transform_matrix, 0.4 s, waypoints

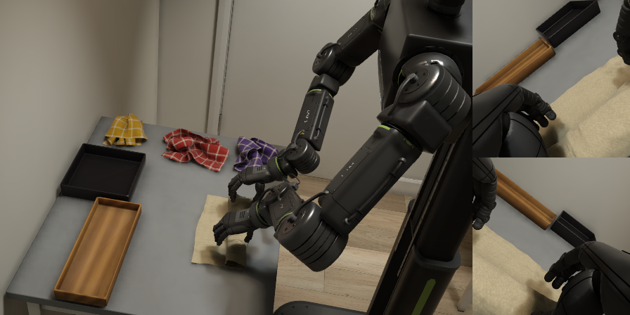R 372 -32 59, 19 13 -97, 98 1 20, 36, tips 12 15 105, 18 64 105, 4 64 106, -11 64 102, -24 66 92. L 375 94 54, 2 -12 -99, -100 -1 -2, 50, tips 13 -8 105, 18 -71 105, 3 -71 105, -10 -71 102, -23 -73 92. Base. Camera 336 1093 1111, 5 -78 -63, -98 -15 11
right matrix: -0.030 0.980 0.195 0.372 0.992 0.005 0.126 -0.032 0.122 0.197 -0.973 0.059; gripper: 0.036; thumb: 0.012 0.015 0.105; index: 0.018 0.064 0.105; middle: 0.004 0.064 0.106; ring: -0.011 0.064 0.102; little: -0.024 0.066 0.092
left matrix: 0.006 -1.000 0.021 0.375 -0.993 -0.009 -0.118 0.094 0.118 -0.020 -0.993 0.054; gripper: 0.050; thumb: 0.013 -0.008 0.105; index: 0.018 -0.071 0.105; middle: 0.003 -0.071 0.105; ring: -0.010 -0.071 0.102; little: -0.023 -0.073 0.092
base: 0.000 0.000 0.000

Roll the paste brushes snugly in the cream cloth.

right matrix: -0.003 1.000 -0.019 0.424 0.992 0.005 0.126 -0.030 0.126 -0.019 -0.992 0.055; gripper: 0.030; thumb: 0.012 0.018 0.104; index: 0.018 0.061 0.105; middle: 0.004 0.060 0.106; ring: -0.011 0.062 0.102; little: -0.023 0.063 0.092
left matrix: 0.014 -0.999 -0.052 0.419 -0.993 -0.008 -0.121 0.093 0.120 0.053 -0.991 0.054; gripper: 0.042; thumb: 0.013 -0.013 0.105; index: 0.018 -0.067 0.105; middle: 0.003 -0.067 0.105; ring: -0.010 -0.066 0.102; little: -0.023 -0.068 0.092
